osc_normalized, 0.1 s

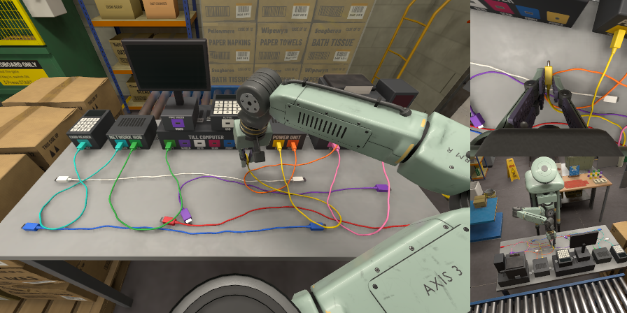R 652 -35 76, 25 5 -97, 17 -99 0, 12. Base. Head 0 45. Camera 237 0 496, 71 0 -71, 0 -100 0

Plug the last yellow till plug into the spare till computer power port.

[0.076, 0.004, -0.039, 0.001, -0.013, -0.053, 1.00, 0.000, 0.000, 0.000, 0.000, 0.000]
